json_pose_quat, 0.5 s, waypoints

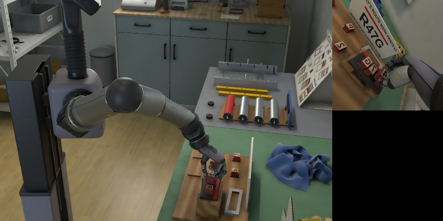R 487 -186 142, -10 -10 -99, 98 -19 -8, 20, tips 13 23 104, 20 56 105, 5 56 105, -8 36 47. Base. Camera 329 -1302 951, 1 89 -46, 100 -1 0
{"arm": {"position": [0.487, -0.186, 0.142], "rotation": [0.007, 0.768, 0.636, -0.072], "gripper": 0.020, "thumb": [0.013, 0.023, 0.104], "index": [0.020, 0.056, 0.105], "middle": [0.005, 0.056, 0.105], "ring": [-0.008, 0.036, 0.047]}, "base": [0.000, 0.000, 0.000]}

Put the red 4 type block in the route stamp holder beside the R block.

{"arm": {"position": [0.486, -0.187, 0.120], "gripper": 0.006, "thumb": [0.014, 0.031, 0.102], "index": [0.020, 0.053, 0.104], "middle": [0.006, 0.051, 0.103]}}
